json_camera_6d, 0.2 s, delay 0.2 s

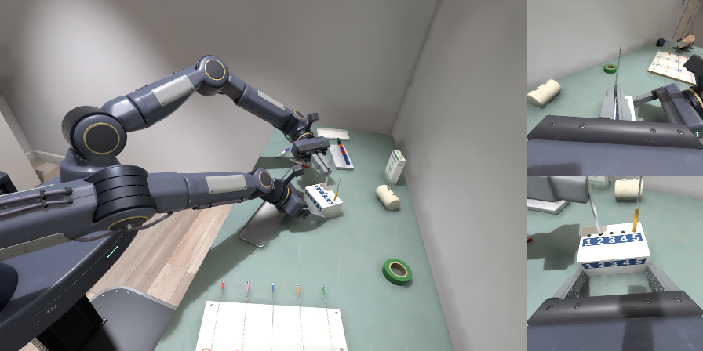R 142 92 797, 73 31 61, 37 56 -74, 100. L 185 -15 778, 38 74 -55, -91 20 -36, 4. Camera 1355, 5 -81 -59
{"right": {"position": [0.142, 0.092, 0.797], "rotation": [0.572, -0.765, -0.295, 0.371, 0.562, -0.739], "gripper": 0.100}, "left": {"position": [0.185, -0.015, 0.778], "rotation": [0.152, -0.643, -0.751, -0.911, 0.203, -0.359], "gripper": 0.004}}

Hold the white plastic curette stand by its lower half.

{"right": {"position": [0.142, 0.092, 0.797], "rotation": [0.572, -0.766, -0.294, 0.372, 0.562, -0.739], "gripper": 0.091}, "left": {"position": [0.185, -0.010, 0.781], "rotation": [0.152, -0.642, -0.751, -0.911, 0.203, -0.358], "gripper": 0.000}}
